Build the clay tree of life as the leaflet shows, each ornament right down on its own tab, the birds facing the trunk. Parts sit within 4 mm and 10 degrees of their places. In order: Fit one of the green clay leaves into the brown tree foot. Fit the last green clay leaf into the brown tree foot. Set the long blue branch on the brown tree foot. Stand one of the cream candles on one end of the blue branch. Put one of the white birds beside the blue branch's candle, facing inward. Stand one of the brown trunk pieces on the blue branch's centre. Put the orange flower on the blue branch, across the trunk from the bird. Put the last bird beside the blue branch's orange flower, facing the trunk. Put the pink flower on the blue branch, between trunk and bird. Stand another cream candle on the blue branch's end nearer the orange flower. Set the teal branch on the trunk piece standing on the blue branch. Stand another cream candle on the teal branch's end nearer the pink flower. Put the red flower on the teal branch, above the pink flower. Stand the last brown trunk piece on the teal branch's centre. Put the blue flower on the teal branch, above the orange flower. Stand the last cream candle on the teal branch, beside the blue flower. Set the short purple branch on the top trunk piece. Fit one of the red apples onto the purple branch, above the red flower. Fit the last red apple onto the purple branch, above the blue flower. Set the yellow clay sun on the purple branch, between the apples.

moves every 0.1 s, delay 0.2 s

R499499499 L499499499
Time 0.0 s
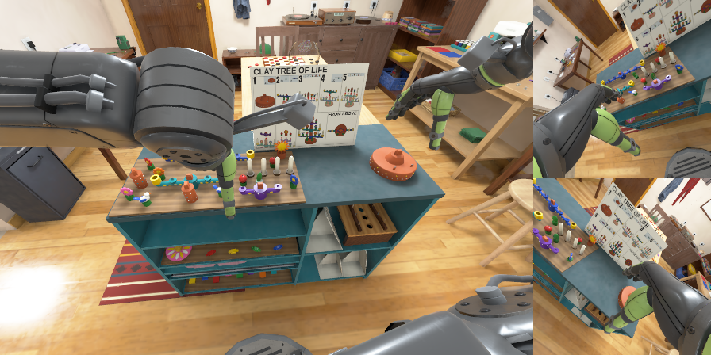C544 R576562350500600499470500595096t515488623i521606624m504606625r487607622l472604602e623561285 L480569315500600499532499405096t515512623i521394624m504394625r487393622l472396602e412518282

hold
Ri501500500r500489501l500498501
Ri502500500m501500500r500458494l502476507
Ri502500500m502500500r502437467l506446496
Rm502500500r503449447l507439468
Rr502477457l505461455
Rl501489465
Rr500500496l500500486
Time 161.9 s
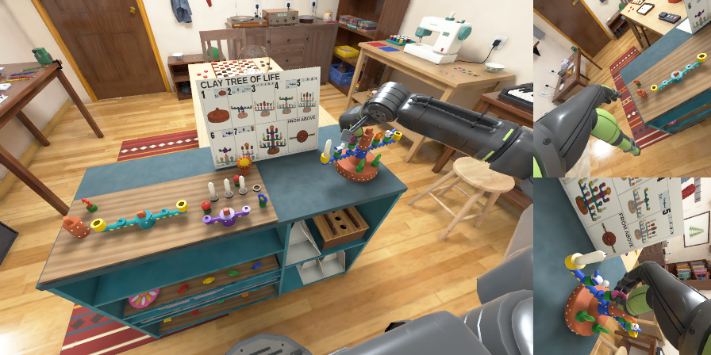C544 R567598393539589523450499587004t515535624i524555625m506553626r490542556l478542551e612554305 L378569286500600500531500405096t515512623i521394624m504394625r487393622l472396602e371553195

hold
R501500499
R501501499
R501503499
R501504500
R500504500
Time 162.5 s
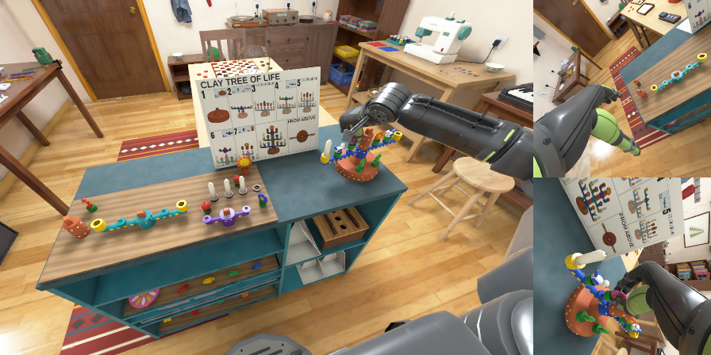C544 R567599393538589524450499586004t515535624i524555625m506553626r490542556l478542551e612554304 L378569286500600500531500405096t515512623i521394624m504394625r487393622l472396602e371553195

R500503500
hold
R500500499
hold
hold
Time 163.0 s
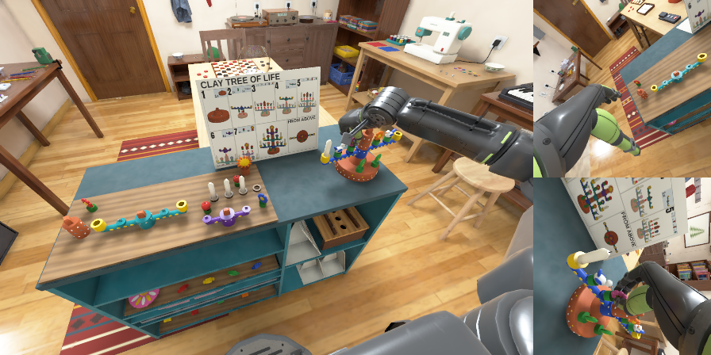C544 R567601393538589524450499586004t515535624i524555625m506553626r490542556l478542551e612555304 L378569286500600500531500405096t515512623i521394624m504394625r487393622l472396602e371553195

hold
R500501499
R500503499
R500504500
R501503500
hold
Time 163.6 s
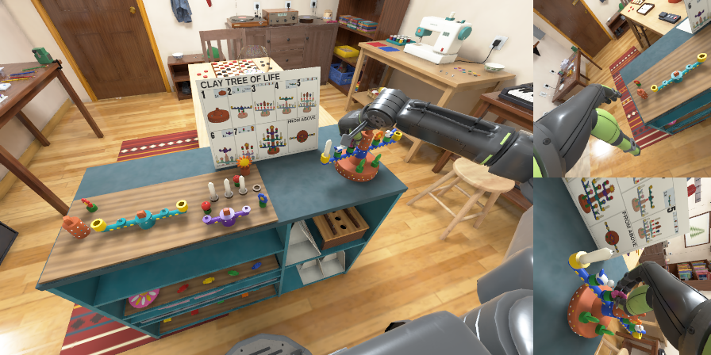C544 R567602393538589524450499586004t515535624i524555625m506553626r490542556l478542551e612555304 L378569286500600500531500405096t515512623i521394624m504394625r487393622l472396602e371553195

hold
Rt501516495r500501500
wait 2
Rt500508498i499496499m500495498
Rt500500499i500501500m500499500r500499500
Rt500498500i500502500m500502500
Rt500496500i500504500m500504500
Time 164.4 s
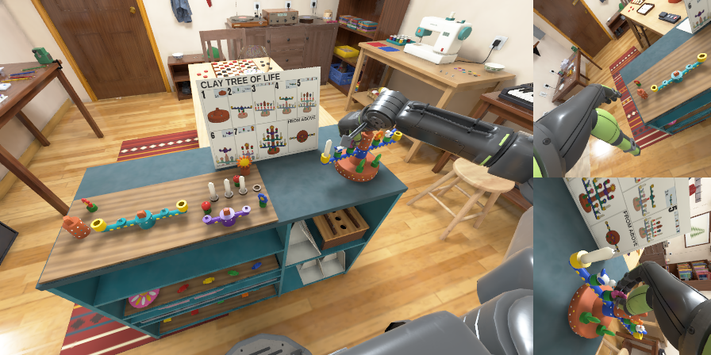C544 R567602393538589524450499586005t515534625i524555626m506553626r490543556l478542551e612555304 L378569286500600500531500405096t515512623i521394624m504394625r487393622l472396602e371553195

Rt500491500i501511500m500513500r500499502l500499501
Ri500510500m500513500l501498505
Rt500497500m500509500r500499506l500499504
Rr500499504l501498504
Rl500499504
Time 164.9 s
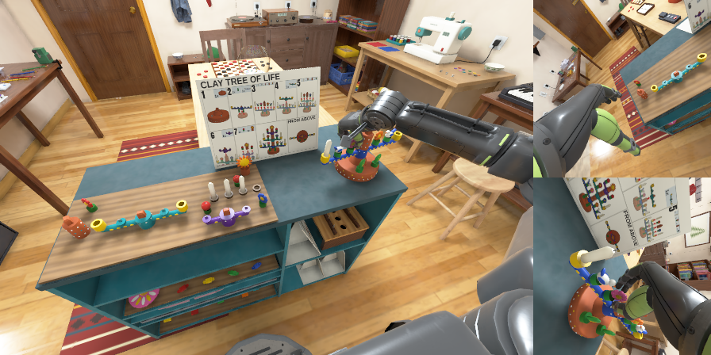C544 R568603393538589523450499586026t515525625i524566626m506566626r490541558l479540553e612555304 L378569286500600500531500405096t515512623i521394624m504394625r487393622l472396602e371553195

Rr500500502l501499504
Rr500500502l500501503
Rr500500502l500500502
Rr500500502l500500501
Rr500500502
Rr500500502
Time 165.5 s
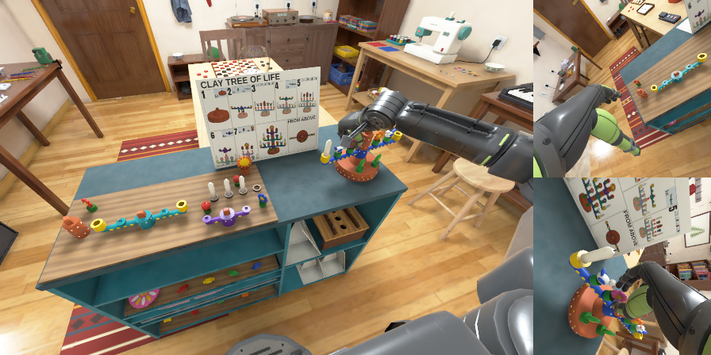C544 R568602393538589524450499586026t515527625i524567626m506567626r490540564l478539559e612555304 L378569286500600500531500405096t515512623i521394624m504394625r487393622l472396602e371553195

R500490499t500498500i500502500m500502500
R500473499
R495458497i500502500e497488502
R487450495499499501500e494484506
R473459491498498502500
R457478486497497504500
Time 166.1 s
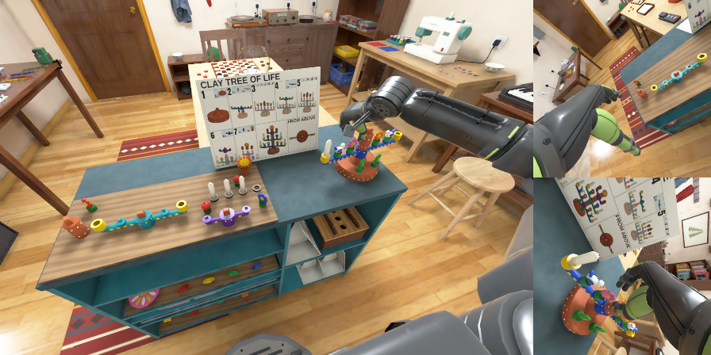C544 R567593393538589524450499586029t515525625i524569626m506569626r490540566l478539560e612553305 L378569286500600500531500405096t515512623i521394624m504394625r487393622l472396602e371553195

R447496483496496506500
R445507483496496506500
R446513484496496506500
R445515483495495507500e479502518
R445515483495495507500e477501518
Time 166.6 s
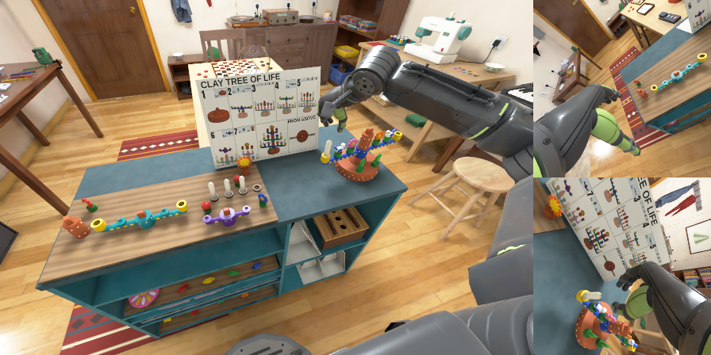C544 R541584385528594520444499583030t515525625i524569626m506569626r490540566l478539560e602550314 L378569286500600500531500405096t515512623i521394624m504394625r487393622l472396602e371553195

R446516483496496506500e475502518
R446516483495496506500
R447515483495496506500
R446516483495495506500
R447516483496495507500
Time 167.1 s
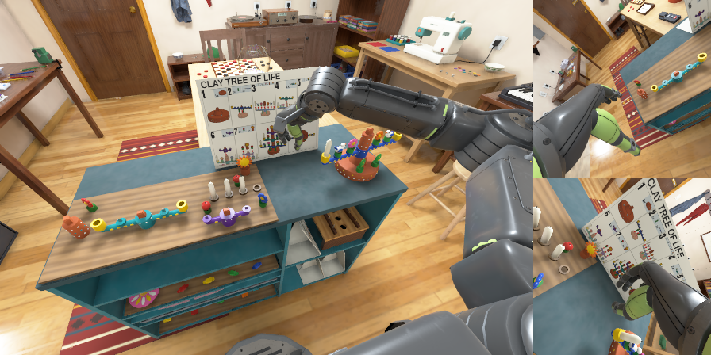C544 R510593375516598513438500578030t515525625i524569626m506569626r490540566l478539560e588552324 L378569286500600500531500405096t515512623i521394624m504394625r487393622l472396602e371553195

R448515484496496507500e468507513
R450514484495496506500
R455513485496496505500
R462513488496497504500
R470511491497498503500
